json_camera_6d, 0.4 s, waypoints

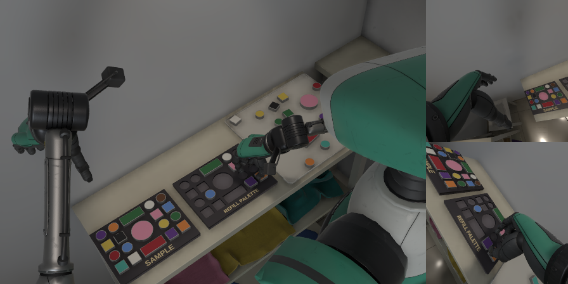R 97 79 1279, 6 63 77, -89 -32 33, 20, tips 15 22 124, 15 72 125, 6 44 74, -10 40 66, -22 39 59. L -249 26 820, 7 64 77, 74 48 -47, 96, tips 15 12 123, 21 -106 124, 4 -106 125, -13 -107 122, -28 -104 102. Base. Camera 1096, -7 -64 -77
{"right": {"position": [0.097, 0.079, 1.279], "rotation": [-0.452, 0.705, -0.547, -0.890, -0.317, 0.326], "gripper": 0.020, "thumb": [0.015, 0.022, 0.124], "index": [0.015, 0.072, 0.125], "middle": [0.006, 0.044, 0.074], "ring": [-0.010, 0.040, 0.066], "little": [-0.022, 0.039, 0.059]}, "left": {"position": [-0.249, 0.026, 0.820], "rotation": [0.666, -0.601, 0.442, 0.743, 0.480, -0.467], "gripper": 0.096, "thumb": [0.015, 0.012, 0.123], "index": [0.021, -0.106, 0.124], "middle": [0.004, -0.106, 0.125], "ring": [-0.013, -0.107, 0.122], "little": [-0.028, -0.104, 0.102]}, "base": [0.000, 0.000, 0.000]}

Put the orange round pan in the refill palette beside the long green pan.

{"right": {"position": [0.234, 0.037, 1.305], "rotation": [0.009, 0.766, -0.642, -0.998, 0.048, 0.043], "gripper": 0.020, "thumb": [0.015, 0.023, 0.124], "index": [0.015, 0.072, 0.125], "middle": [0.006, 0.044, 0.074], "ring": [-0.010, 0.040, 0.066], "little": [-0.021, 0.039, 0.060]}, "left": {"position": [-0.249, 0.026, 0.820], "rotation": [0.666, -0.601, 0.443, 0.743, 0.480, -0.467], "gripper": 0.096, "thumb": [0.015, 0.012, 0.123], "index": [0.021, -0.106, 0.124], "middle": [0.004, -0.106, 0.125], "ring": [-0.013, -0.107, 0.122], "little": [-0.028, -0.104, 0.102]}, "base": [0.000, 0.000, 0.000]}
